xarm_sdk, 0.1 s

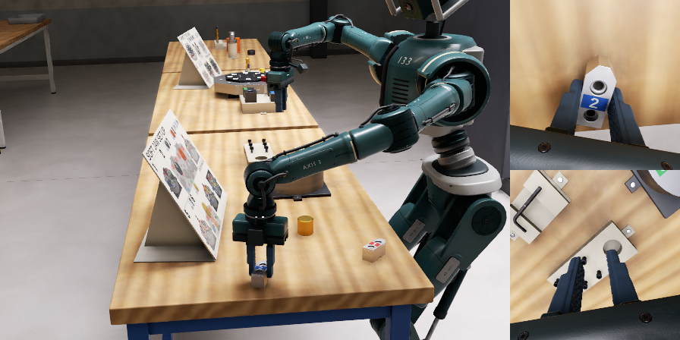R 400 -314 196, 0 -1 -100, 50 87 -1, 25. L 554 475 28, 1 1 -100, -94 34 0, 28. Base. Camera 677 1755 692, -9 -94 -32, -99 10 -2
right.set_servo_cartesian([400.4, -313.5, 195.6, -179.6, 0.1, 150.1])
right.set_gripper_position(197)
left.set_servo_cartesian([553.7, 475.0, 27.6, -179.9, 0.7, -110.0])
left.set_gripper_position(216)
base.move(0.0, 0.0, 0.0)

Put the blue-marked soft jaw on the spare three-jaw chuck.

right.set_servo_cartesian([400.2, -313.6, 195.7, -179.6, 0.0, 150.1])
left.set_servo_cartesian([547.7, 455.6, 67.3, -179.5, 0.6, -108.5])
left.set_gripper_position(1)
